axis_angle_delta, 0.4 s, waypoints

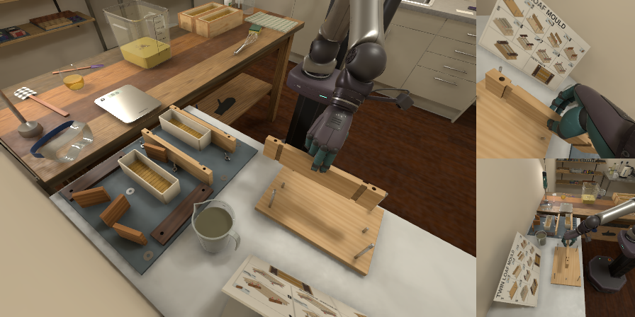R 650 241 201, 0 0 -100, 100 7 0, 13, tips 15 33 125, 23 62 125, 6 61 125, -10 43 56, -22 41 51. Base. Camera 1076 269 625, -55 -35 -76, -59 80 5

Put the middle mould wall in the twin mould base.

position: -1.2 5.9 -5.5; rotation: 0.32 -0.32 0.89 0.7; gripper: 0.0; thumb: 0.0 1.7 -0.5; index: -0.1 -0.6 -0.2; middle: 0.0 -0.9 -0.4; ring: 0.0 0.0 0.0; little: 0.1 -0.1 0.1
base: 0.0 0.0 0.0
